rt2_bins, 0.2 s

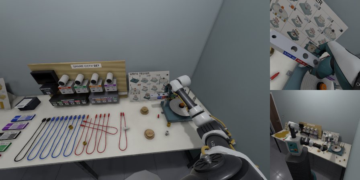R 499 -570 198, 0 0 -100, 94 -34 0, 30, tips 15 24 124, 24 69 125, 7 69 125, -10 42 56, -22 41 51. Base. Camera 71 -48 738, 70 -35 -62, -45 -89 0

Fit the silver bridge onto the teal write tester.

0 128 128 128 128 128 128 213 128 128 128 128 128 128 128 128 128 128 128 128 128 128 128 118 112 125
